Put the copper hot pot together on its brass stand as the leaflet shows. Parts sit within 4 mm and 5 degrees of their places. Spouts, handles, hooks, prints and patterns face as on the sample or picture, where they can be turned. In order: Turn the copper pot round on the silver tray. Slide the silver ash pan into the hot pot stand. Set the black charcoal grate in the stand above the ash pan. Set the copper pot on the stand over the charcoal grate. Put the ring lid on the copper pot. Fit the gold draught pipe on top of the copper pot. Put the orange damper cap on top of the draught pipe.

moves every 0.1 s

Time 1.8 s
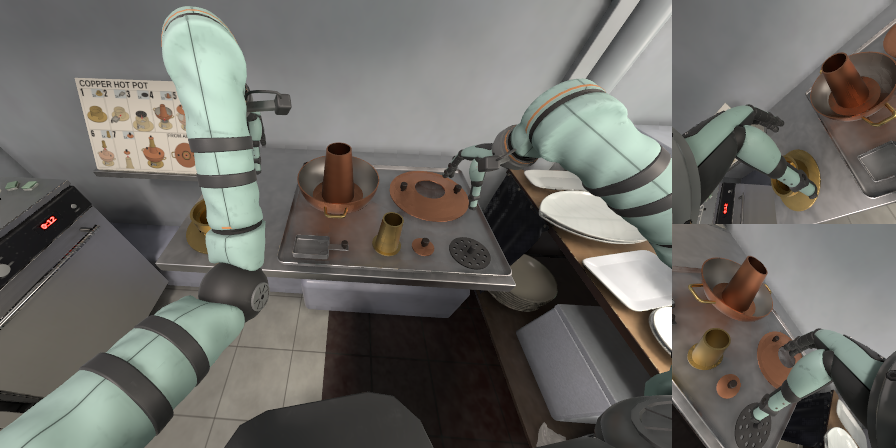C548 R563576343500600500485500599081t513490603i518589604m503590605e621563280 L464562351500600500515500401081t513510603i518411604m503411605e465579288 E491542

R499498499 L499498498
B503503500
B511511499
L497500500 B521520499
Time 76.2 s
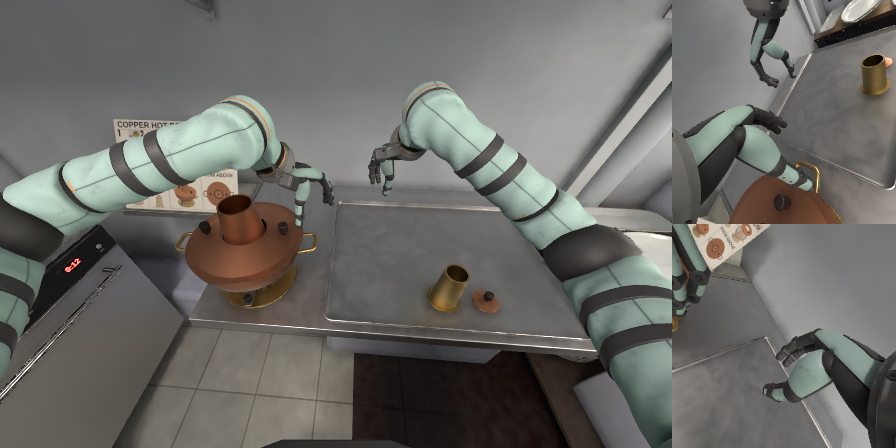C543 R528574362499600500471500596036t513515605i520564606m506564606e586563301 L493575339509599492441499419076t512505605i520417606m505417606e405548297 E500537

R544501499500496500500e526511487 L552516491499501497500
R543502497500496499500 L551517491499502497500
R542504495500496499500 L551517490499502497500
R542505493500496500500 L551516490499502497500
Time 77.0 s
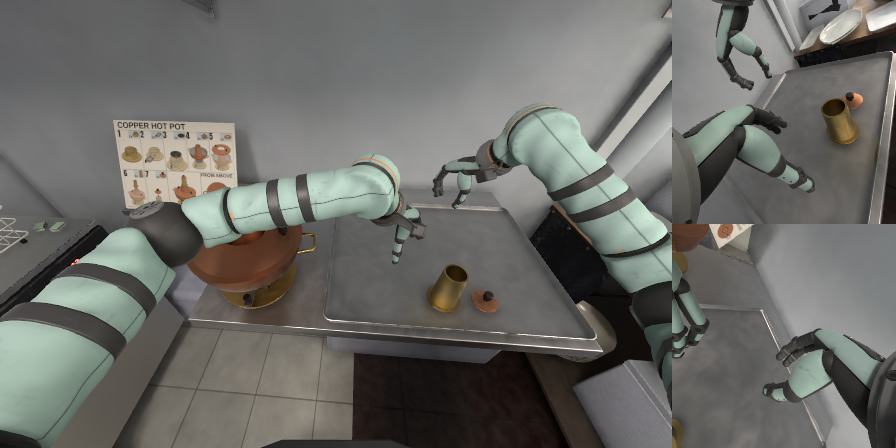C543 R565581358500600500459500591036t513515605i520564606m506564606e610570284 L539591331515598487437499422076t512505605i520417606m505417606e442558306 E500537

R532513493500496500500e513513483 L549517490499502497500
R525514494500497499500e509511486 L549517490499502497500
R518513495500498499500 L547515490499501497500
R510513496499498500500 L538512492
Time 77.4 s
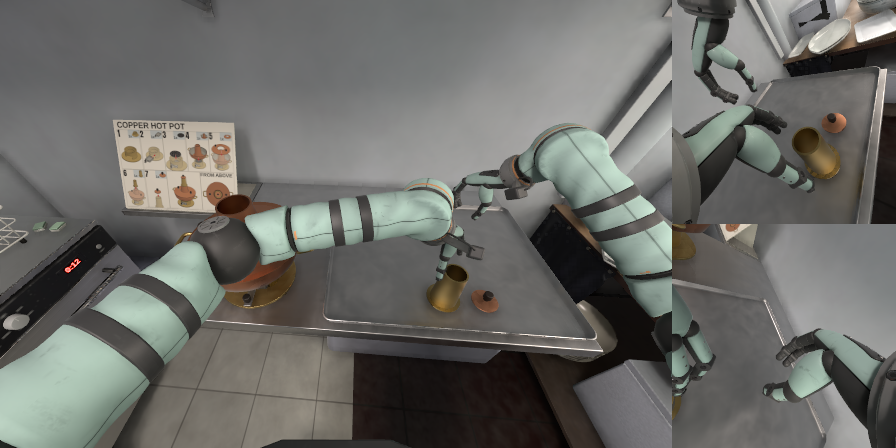C543 R576587356500600500455500589036t513515605i520564606m506564606e614575277 L560599327518597484435499424076t512505605i520417606m505417606e462562303 E500537

R505512498 L526509494500501498500
R501506499500499499500 L513504497
R498500499
hold
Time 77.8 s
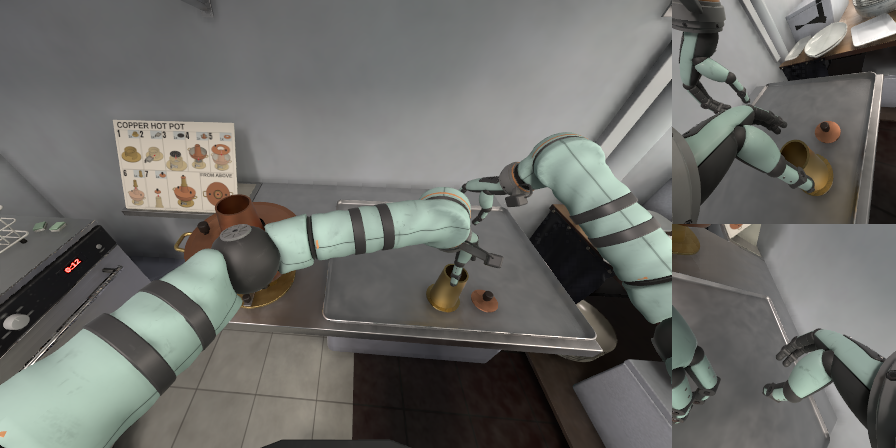C543 R576590356500600500453500588036t513515605i520564606m506564606e615577276 L566601326519597484435500424076t512505605i520417606m505417606e469564300 E500537

hold
hold
hold
R499498499 L498498499
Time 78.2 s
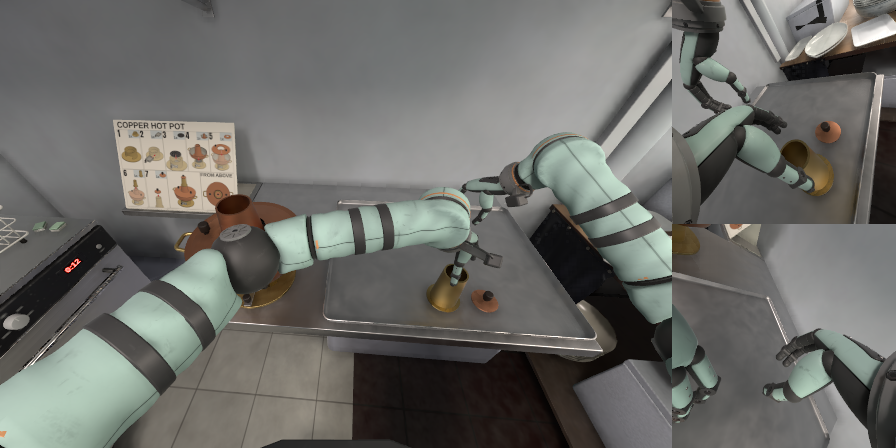C543 R577590356500600500453500588036t513515605i520564606m506564606e615577276 L566601326519597484435500424076t512505605i520417606m505417606e469564300 E500537

R497498500 L497498500
hold
hold
hold
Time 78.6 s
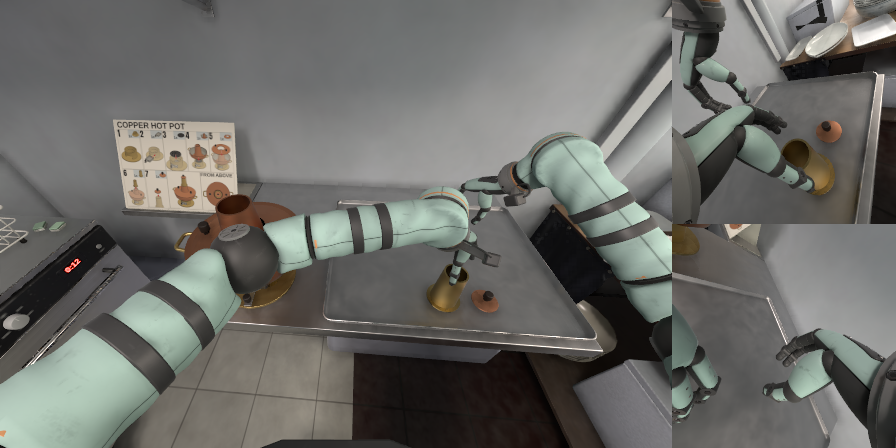C543 R576590356500600500453501588036t513515605i520564606m506564606e615577276 L566601326519597484435500424076t512505605i520417606m505417606e469564300 E500537

L499507501
L499515503500499500500
L499519503
L499518501
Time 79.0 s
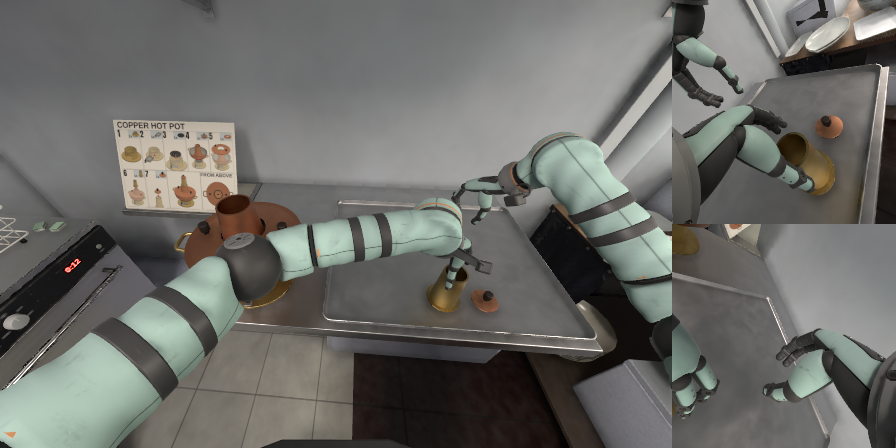C543 R576590356500600500453500588036t513515605i520564606m506564606e614577276 L566608328519597484435500424076t512505605i520417606m505417606e469567300 E500537

L499515499
L499511498e501501499
hold
L498500499
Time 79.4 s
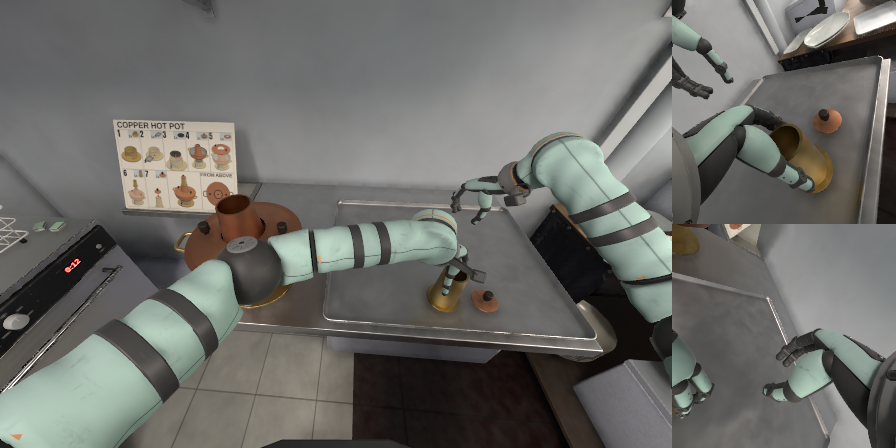C543 R576590356500600500453500588036t513515605i520564606m506564606e614577276 L566613328519597484435500424076t512505605i520417606m505417606e469569299 E500537

hold
L499498499
Lt500499500i500501500m500502500
Lt500497500i500504500m500504500
Lt500497500
Lt500497500m500504500
Lt500497500i500503500m500504500
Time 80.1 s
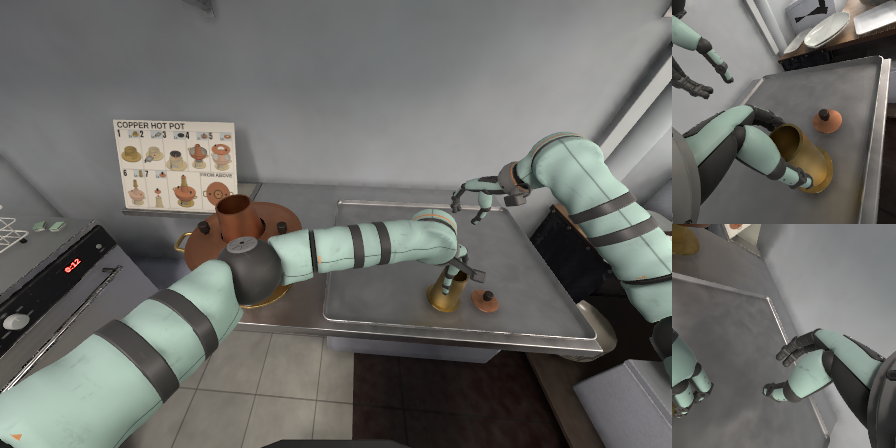C543 R576590356500600500453500588036t513515605i520564606m506564606e614577276 L566613328519597484435500424068t512501605i520421606m505421606e469569299 E500537

Li500503500m500504500
Lt500497500m500505500
Li500503500m500505500
Lt500498500i500503500m500505500
Lt500498500m500505500
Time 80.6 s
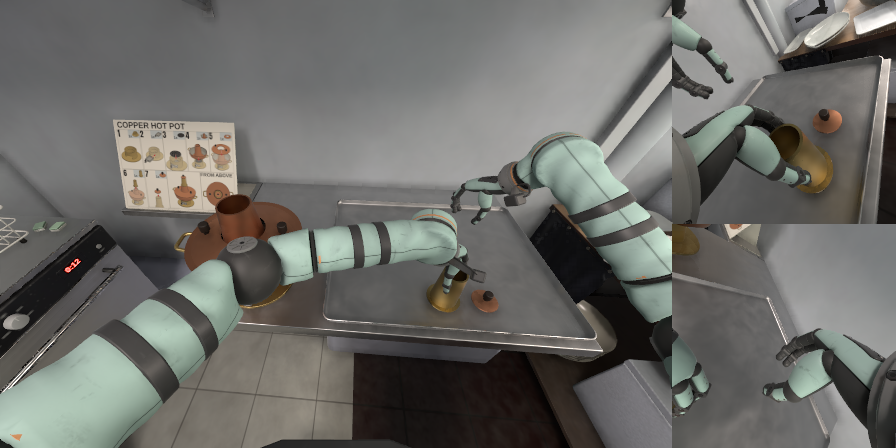C543 R576590356500600500453500588036t513515605i520564606m506564606e614577276 L566613328519597484435500424059t512498605i520425606m505427606e469569299 E500537

Li500503500m500505500
Lt500498500i500503500m500505500
Li500503500m501500500
Lt500498500i500503500
Li500504499
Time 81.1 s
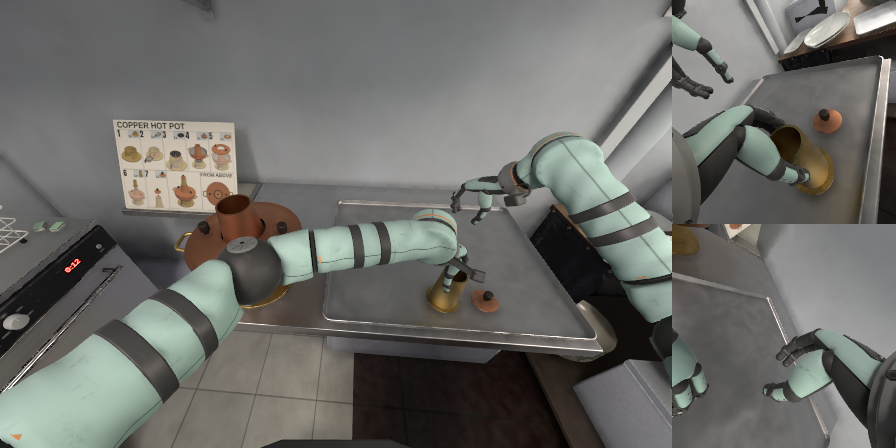C543 R576590356500600500453500588036t513515605i520564606m506564606e614577276 L566613328519597484435500424053t512496605i520430606m506430606e469569299 E500537

Lt500498500
Li500504500
Lt500503499i500505500
Lt500498500i500503500m499503499
Lt501488499i499506499m499507498
Lt502477498i499508499m499511497
Lt502477498i499509499m500509498
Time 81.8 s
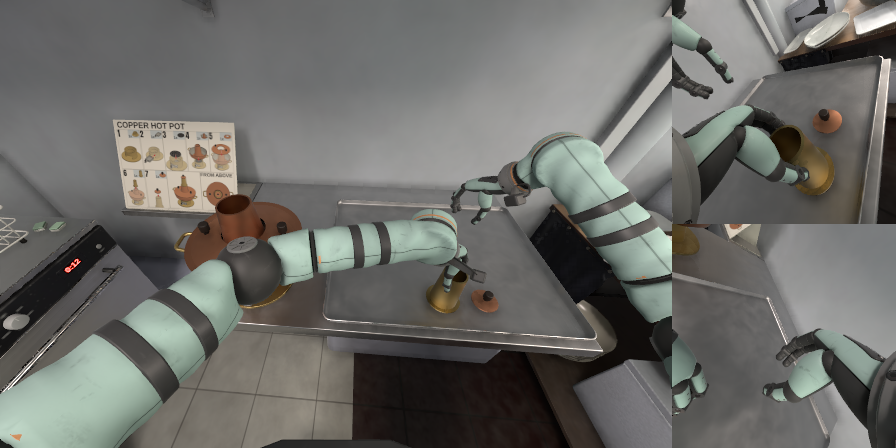C543 R576590356500600500453500588036t513515605i520564606m506564606e614577276 L566613328519597484435500424048t513494605i520434605m505433604e469569299 E500537

Lt501477497i499512498m500511498
Li499513498
hold
hold
L498490499
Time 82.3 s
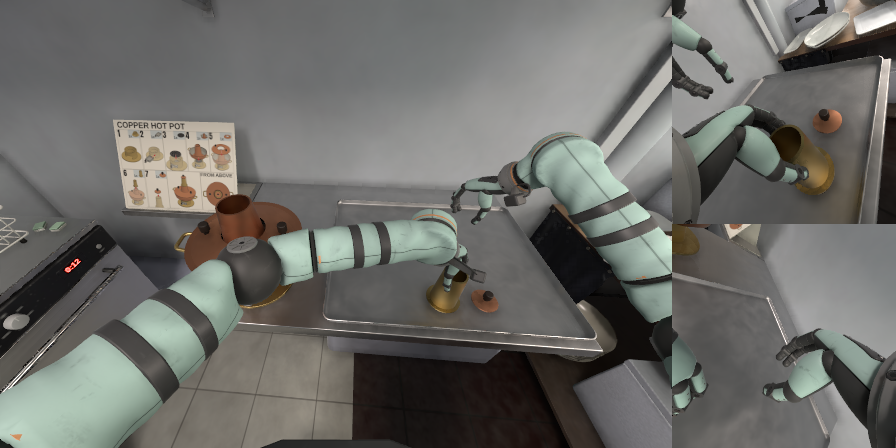C543 R576590356500600500453500588036t513515605i520564606m506564606e614577276 L566613328519597484435500424047t512493605i520434605m505434605e469569299 E500537

L496481499
L489475501500498500500
L479472503500495500500
L469467506500494500500
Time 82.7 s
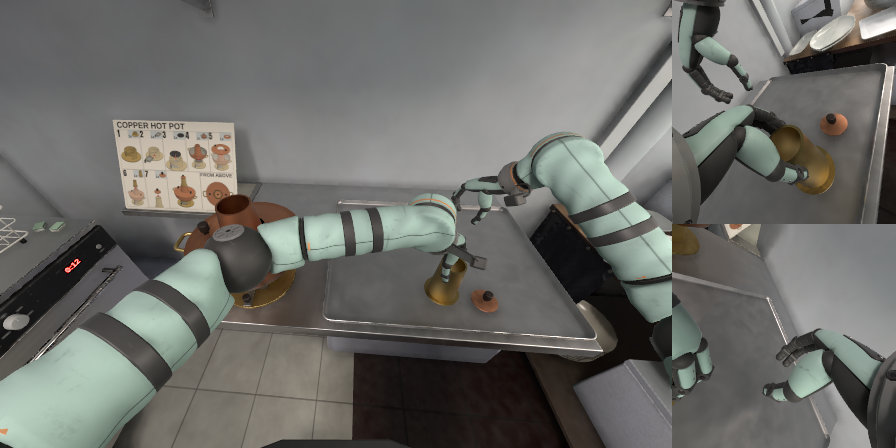C543 R576590356500600500453500588036t513515605i520564606m506564606e614577276 L561603329519597485438500421047t512493605i520434605m505434605e464564302 E500537

L462464508500493500500
L459464508500492500500
L459465508500492500500
L459466509500493500500
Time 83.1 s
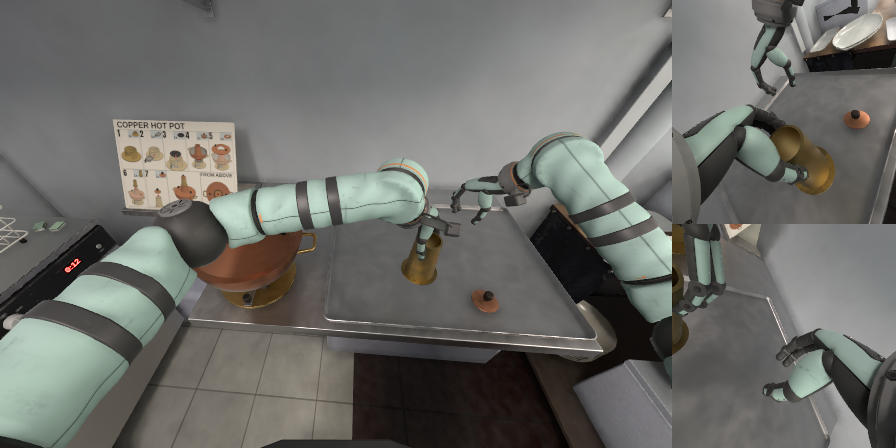C543 R576590356500600500453500588036t513515605i520564606m506564606e615577276 L545589333522597488448501415047t512493605i520434605m505434605e449556306 E500537

L458466509499493501500
L457467508499492501500
L456467508500492500500
L455468509500492500500
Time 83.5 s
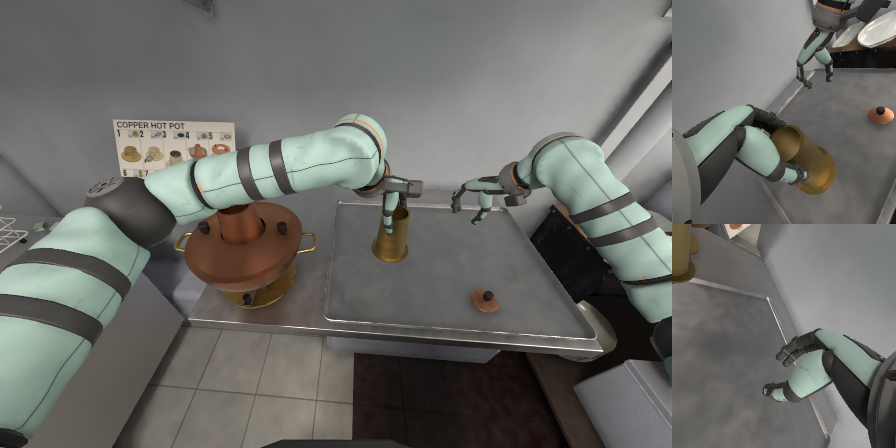C543 R576590356500600500453500588036t513515605i520564606m506564606e615577276 L526575337523597490458501409047t512493605i520434605m505434605e434548306 E500537

L455470509500492501500
L454471508500492501500
L453473507499492500500
L452475506499492500500
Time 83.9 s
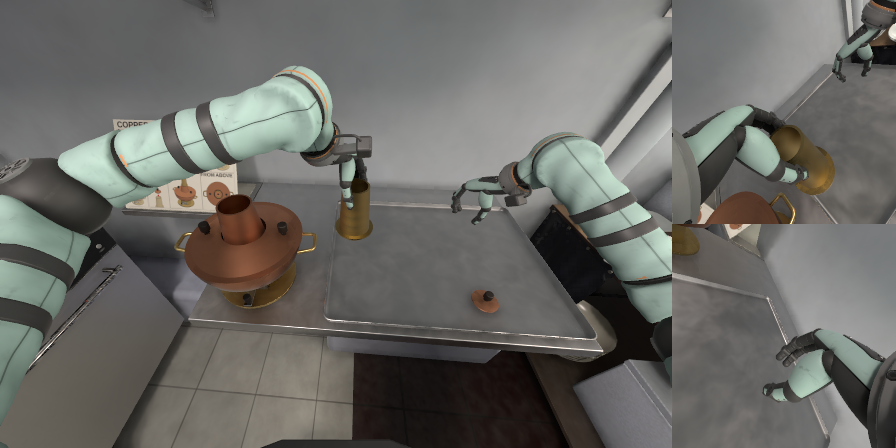C543 R576590356500600500453500588036t513515605i520564606m506564606e615577276 L507563341524597493469500405047t512493605i520434605m505434605e419540302 E500537

L451476506500492501500t503477497
L450478506500493501500
L449480506500493500500
L448482506500492500500
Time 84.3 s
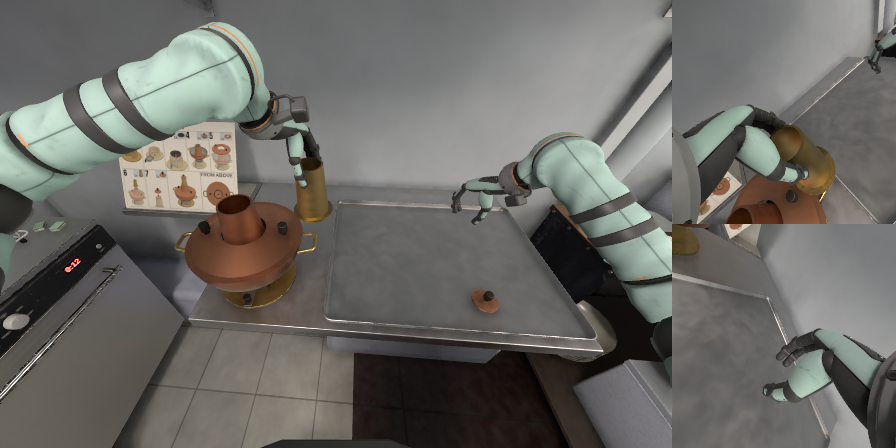C543 R576590356500600500453500588036t513515605i520564606m506564606e615577276 L486555344525597495480500402047t513493605i520434605m505434605e404535295 E500537

L448484505500492500500
L448486504500492500500
L449487504500492501500
L452490503500493501500
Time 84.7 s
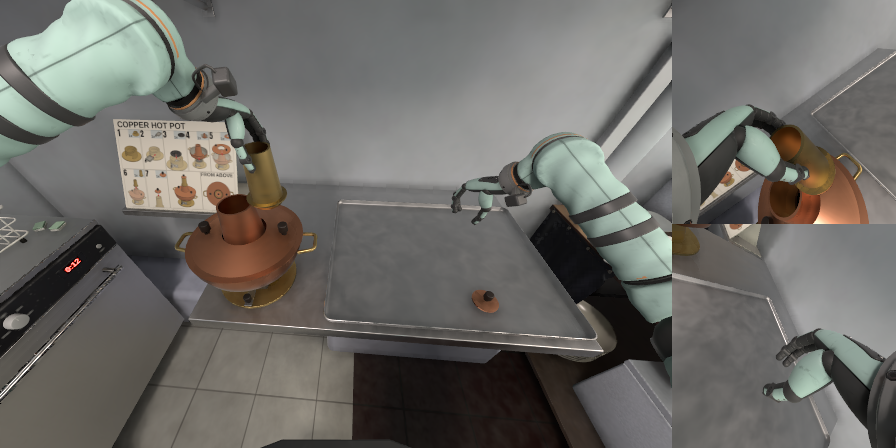C543 R576590356500600500453500588036t513515605i520564606m506564606e615577276 L463549347525597499492500400047t513493605i520434605m505434605e392533285 E500537

L457493503500493500500
L468498502500495500500
L481502501500497501500
L491502500
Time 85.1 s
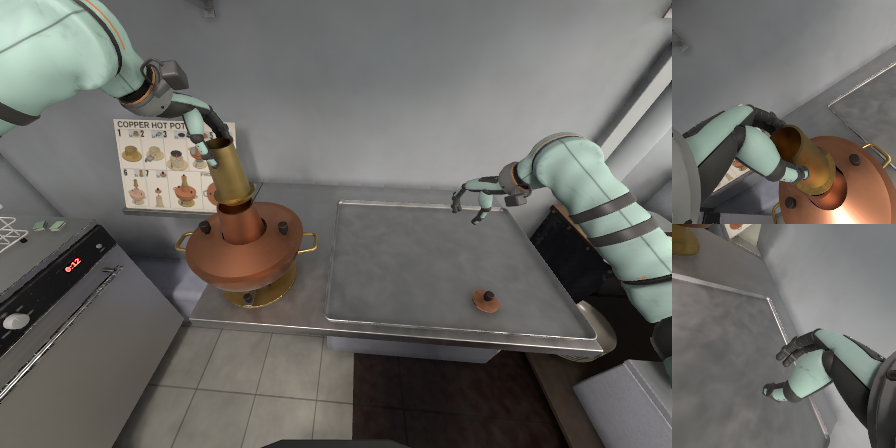C543 R577590356500600500453500588036t513515605i520564606m506564606e615577276 L449549348525597500500500400047t513493605i520434605m505434605e386533278 E500537

R500499499 L498499499500499500500
hold
Lt501477497
hold
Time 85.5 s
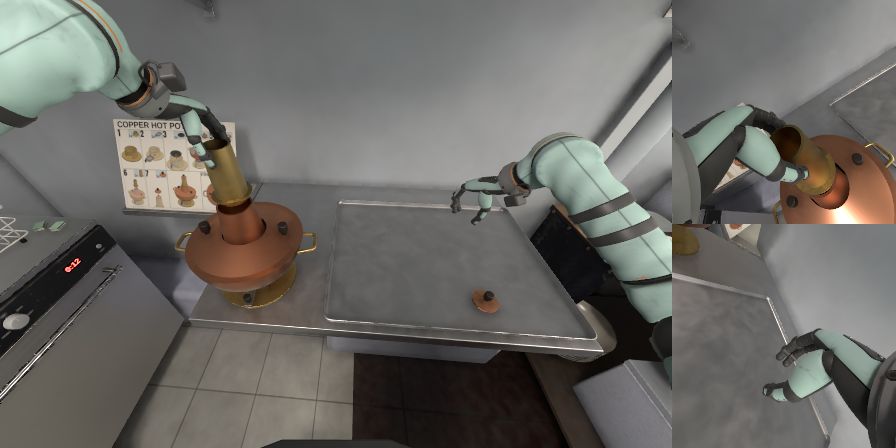C543 R576590356500600500453501588036t513515605i520564606m506564606e615577276 L448549348525597500501500400047t513493605i520434605m505434605e385534278 E500537

hold
hold
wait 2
L500504497500500501500
L500509496500500502500
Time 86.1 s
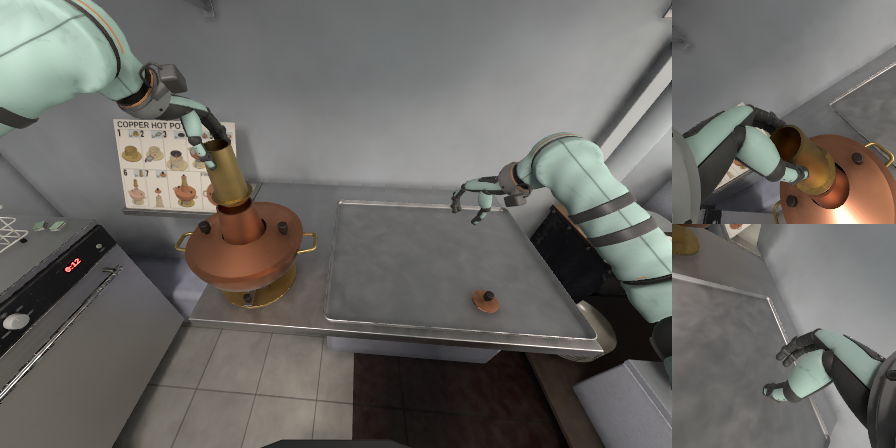C543 R576590356500600500453501588036t513515605i520564606m506564606e615577276 L448550348524597500501500400047t513493605i520434605m505434605e385534278 E500537

L500509497
L500507498
L500506498
L500506498
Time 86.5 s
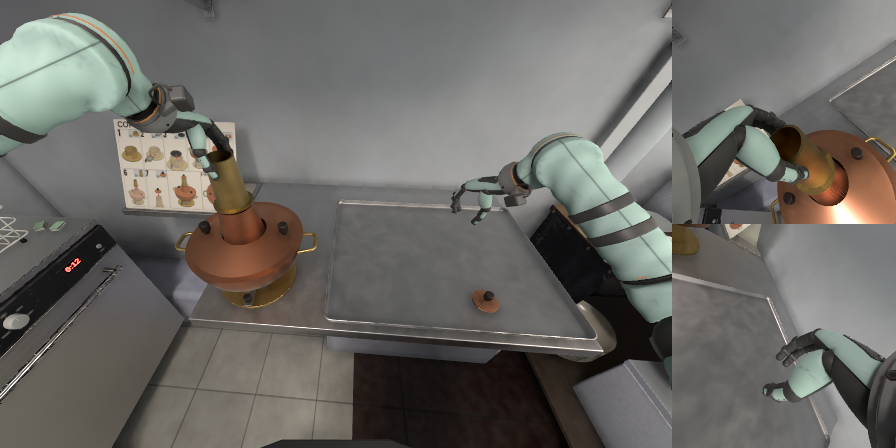C543 R576590356500600500453501588036t513515605i520564606m506564606e615577276 L448554348523597500501500400047t513493605i520434605m505434605e384535277 E500537

hold
L500499499
hold
hold
R502501496499500502500 Lt500488499i499506499m500505499
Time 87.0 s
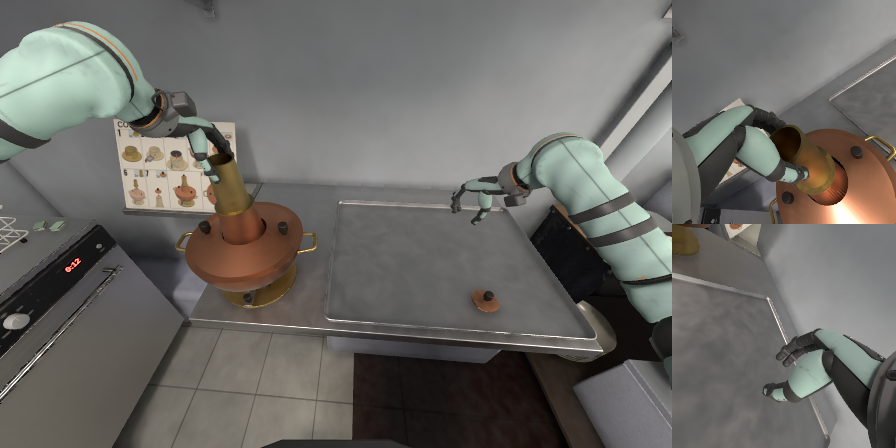C543 R576590356500600500453500588036t513515605i520564606m506564606e615577276 L448555348523597500501500400047t513493605i520434605m505434605e384536278 E500537

R504504493499500503500 L500498499t501500500i500501500m500501500
R506508488498499505500 Lt500501500i500499500m500499500
R508511484497499507500 L500497498t500501500i500498500m500498500
R511514481496499508500 Lt500501500i500497500m500497500
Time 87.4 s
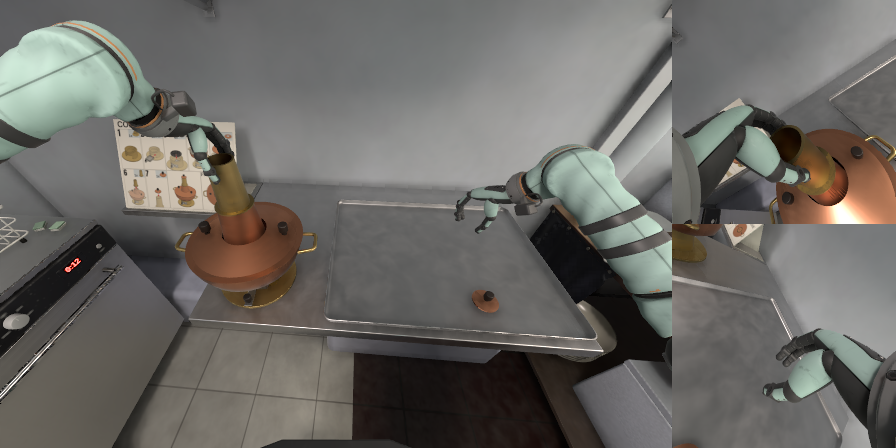C543 R579594352493600496453500588036t513515605i520564606m506564606e618580271 L448555348523597500501500400051t513496605i521433605m505433605e384536277 E500537

R513515478495499509500 L500495498t500502500i500497500m500497500
R513515477495499509500 L500490499t500508500i500489500m500489500
R513514478495499509500e505512481 L500484499t500511500i500486500m500486500
R513513479495498509500 L500477499t500507500
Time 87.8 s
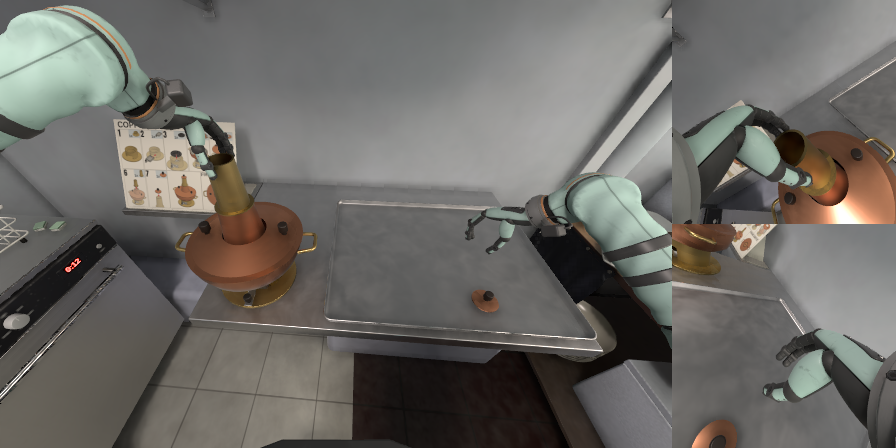C543 R584601342479597489451499587036t513515605i520564606m506564606e622585261 L448551348523597500501500400067t513503605i521423606m505423605e385534278 E500537

R512513479495498508500 L499473499t500502500
R511514479494499508500 L497477497500500502500
R511516479494499509500 L493484495500500503500
R510518480495499509500 L485493490500499505500
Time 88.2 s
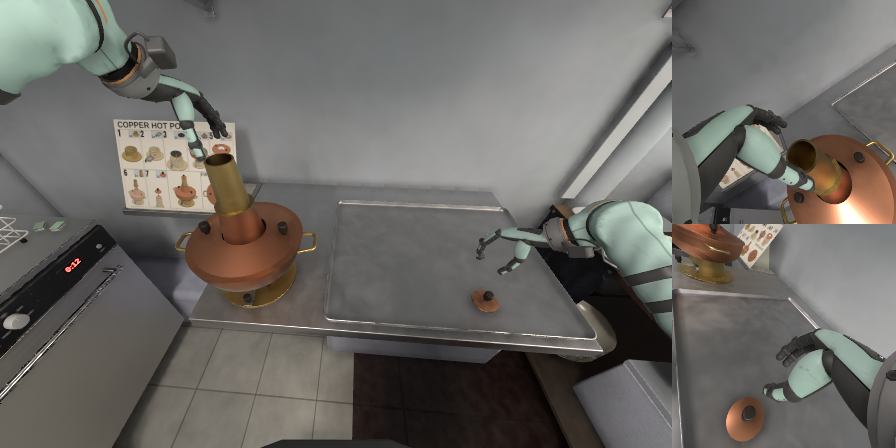C543 R589608333467592481449500586036t513515605i520564606m506564606e624588253 L447542347521598500501500400075t513505605i521418605m505417605e386530278 E500537

R508518482495499508500 L476500484500498508500
R505516486496498507500 L469503478500498511500
R503513490497499505500 L466505474499498512500
R502510493497499503500 L472504477499499510500
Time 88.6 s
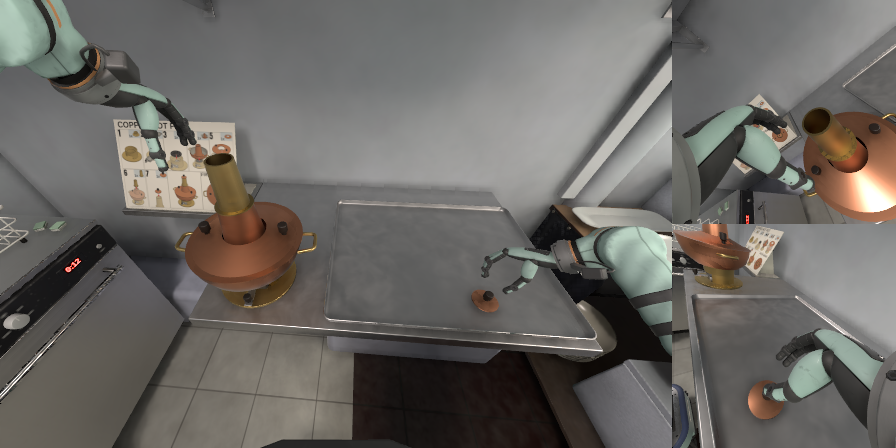C543 R591616327457587475448499585036t513515605i520564606m506564606e623592247 L434544339506600501504500400075t513505605i521418605m505417605e380528269 E500537

R501507496498499503500 L481501483499499507500
R500504499 L490500491
L498499497500500501500
hold
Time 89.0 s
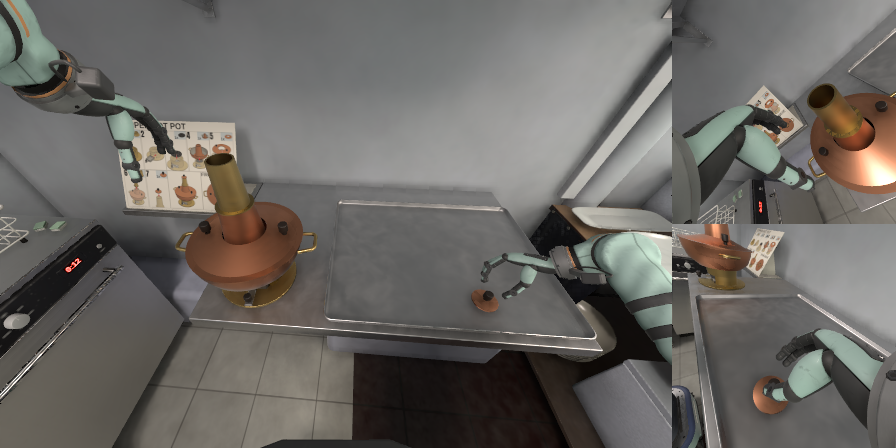C543 R592618326455585473447499585036t513515605i520564606m506564606e623593248 L429545334500600500504500400075t513505605i521418605m505417605e378527264 E500537

hold
R500506499500500499500
R500513499
R500515499
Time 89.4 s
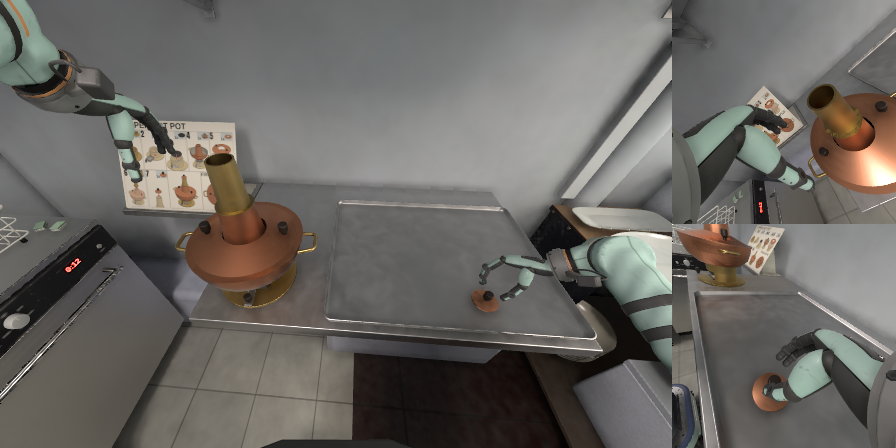C543 R592621326456585473447500585036t513515605i520564606m506564606e622594248 L429544334500600500504500400075t513505605i521418605m505417605e378527264 E500537

R500514499
R499511499
R500508499
R500504499
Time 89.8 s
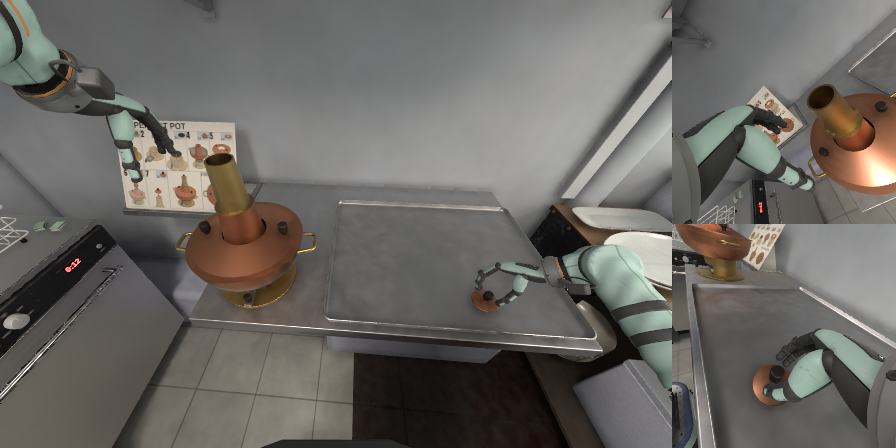C543 R592627326456585473447500585036t513515605i520564606m506564606e620597247 L429544334500600500504500400075t513505605i521418605m505417605e378527264 E500537

hold
L499499499
hold
Rt500504500i500496500m500497500
Rt500507500i500494500m500494500
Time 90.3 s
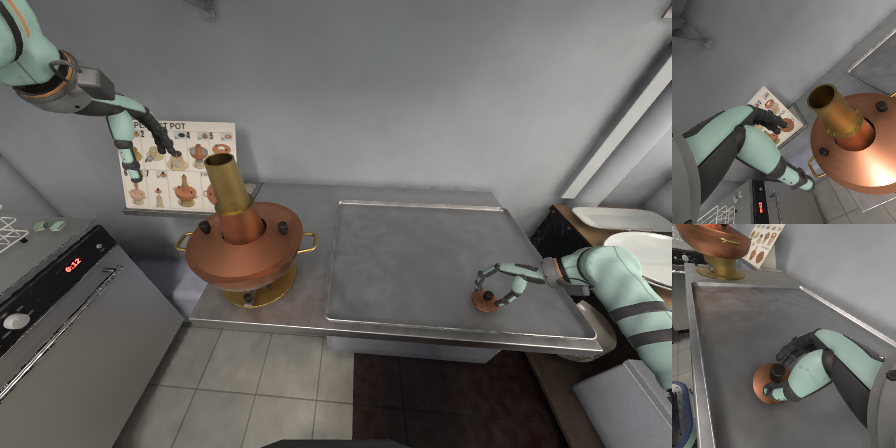C543 R592628326456586473447500585033t513516605i520562606m506563606e620597247 L429545335500600500504500400075t513505605i521418605m505417605e378527264 E500537

hold
Rt500506500i500494500m500494500
Rt500505500i500494500m500494500
Rt500505500i500494500m500494500
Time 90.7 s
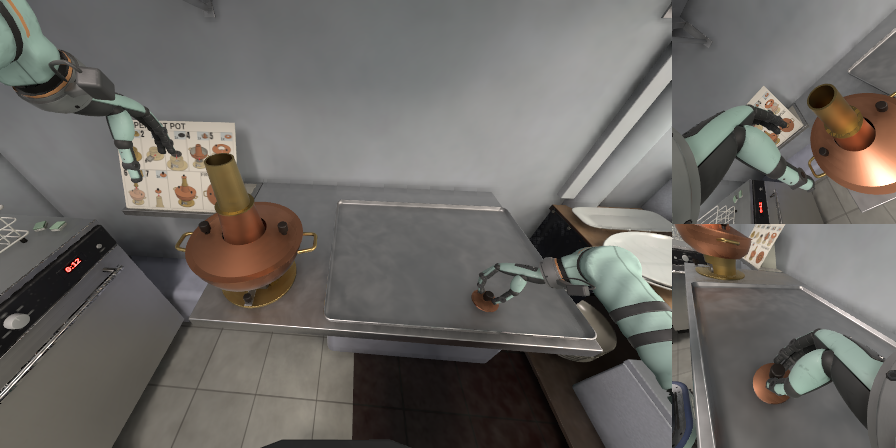C543 R592627326456586473447500585019t513523605i520555606m506555606e620597247 L429545334500600500504500400075t513505605i521418605m505417605e378527264 E500537

Rt500505500i500494500m500494500
Rt500505500i500494500m500494500
Rt500503499i499498499m500498499
Rt500507498i499497499m500497498
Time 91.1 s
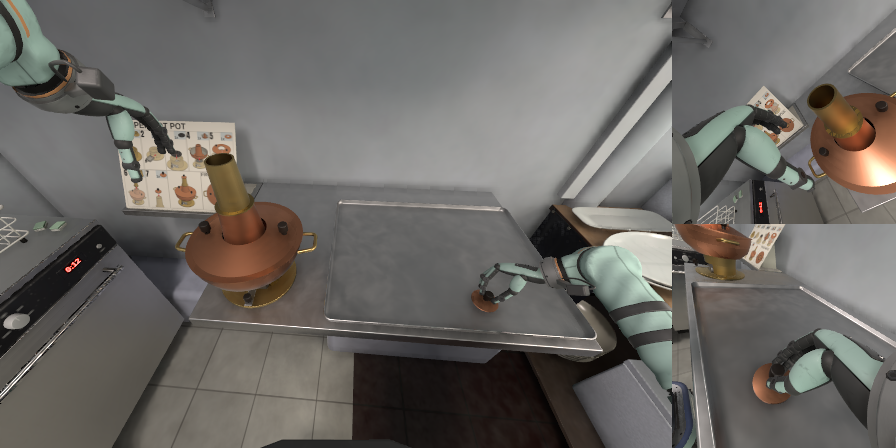C543 R592627327456586473447500585015t513524605i520551606m506552606e620597247 L429545335500600500504500400075t513505605i521418605m505417605e378527264 E500537

Rt501509497i499497498
Rt501510497i499495499m499496498
hold
hold
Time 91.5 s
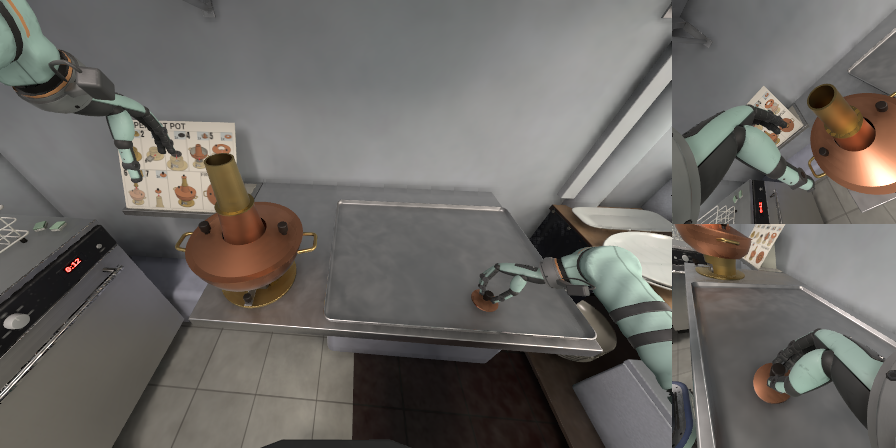C543 R592627326456586473447500585014t513526605i520551606m505553605e620597247 L429545334500600500504500400075t513505605i521418605m505417605e378527264 E500537

R499490499e500499502
R497481499e503495503
R487473502e504491506
R476467506e503489511
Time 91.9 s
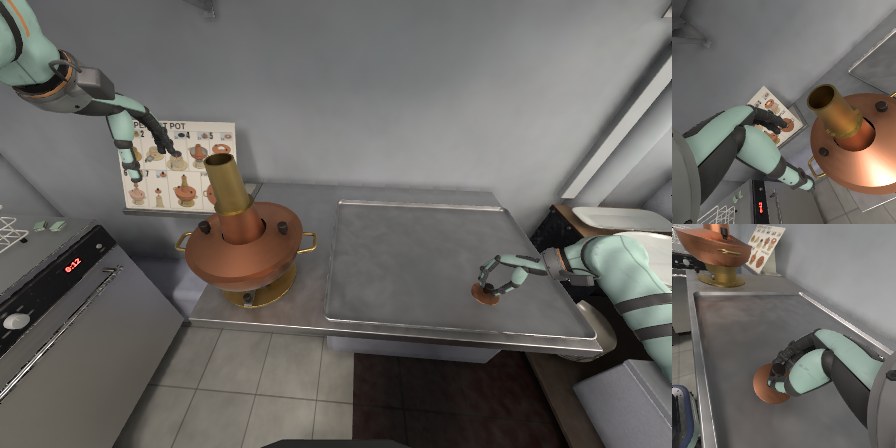C543 R588619327456586473447500585014t513526605i520552606m505553605e621595248 L429544335500600500504500400075t513505605i521418605m505417605e378527264 E500537

R467463508e501489517
R462462509e499489521
R460462510e498487525
R459462510500500500500e495486527
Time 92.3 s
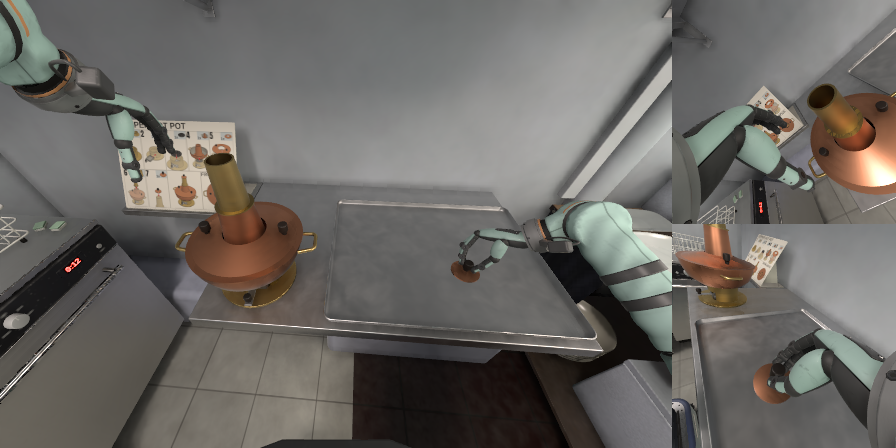C543 R571603332457586472447501585014t513526605i520552606m505553605e622589256 L429544334500600500504500400075t513505605i521418605m505417605e378527264 E500537

R459462510e492486530
R459462510t500508498i499495498e490486531
R459464510500500501500
R458464510
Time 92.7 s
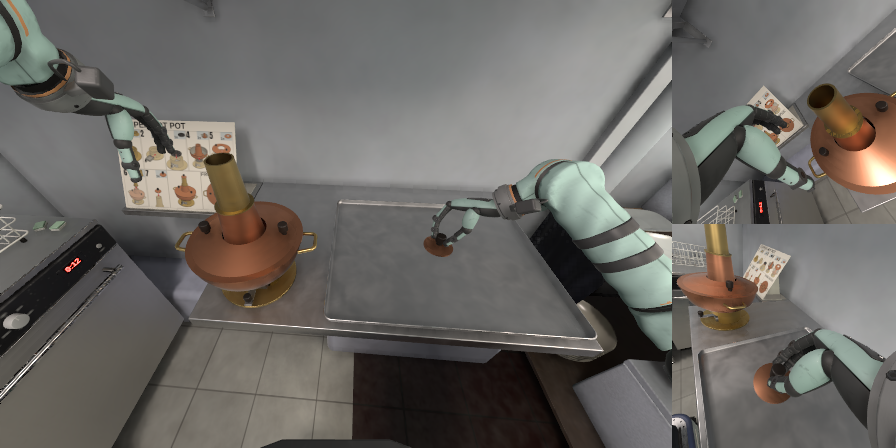C543 R553587337457586472447501585014t512526605i520551606m505553605e618582270 L429544334500600500504500400075t513505605i521418605m505417605e378527264 E500537

R458464510
R457465509
R456466508e474484533
R456467508
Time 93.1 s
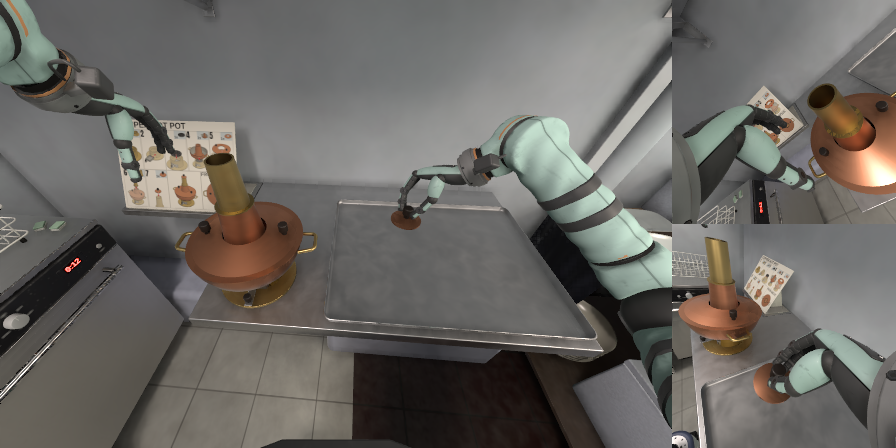C543 R534573341457586472447501585014t512526605i520551605m505553605e609574284 L429544334500600500504500400075t513505605i521418605m505417605e378527264 E500537

R455468507
R454469507
R453470506
R453472505
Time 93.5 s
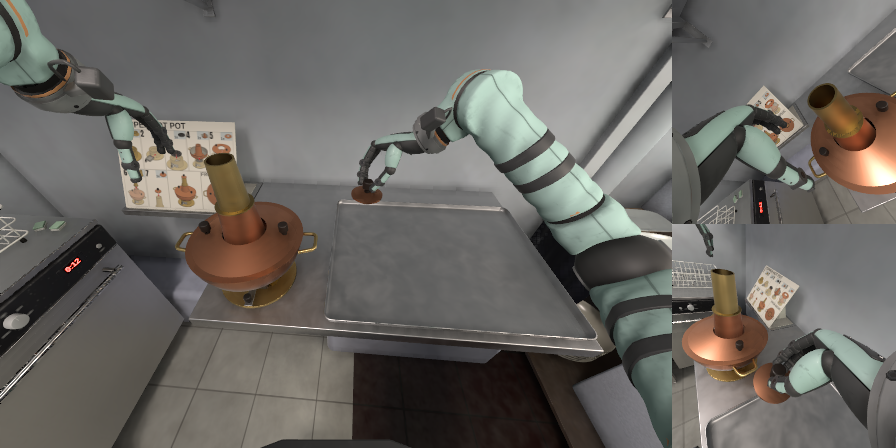C543 R513560345457586472447501585014t512526605i520551605m505553605e595564297 L429545334500600500504500400075t513505605i521418605m505417605e378527264 E500537

R452473504e460481521
R451474504501499501500e457482518
R451476503e456480515
R451477502e456479511
